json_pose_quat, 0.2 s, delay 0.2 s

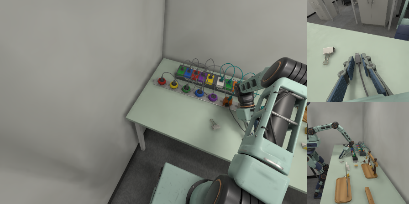R 420 -231 23, -64 -51 -58, -63 78 0, 24. Base. Camera -13 163 725, 53 22 -82, 38 -92 0
{"arm": {"position": [0.420, -0.231, 0.023], "rotation": [0.434, 0.296, -0.837, 0.153], "gripper": 0.024}, "base": [0.000, 0.000, 0.000]}

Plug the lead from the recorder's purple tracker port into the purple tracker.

{"arm": {"position": [0.420, -0.231, 0.022], "gripper": 0.000}}
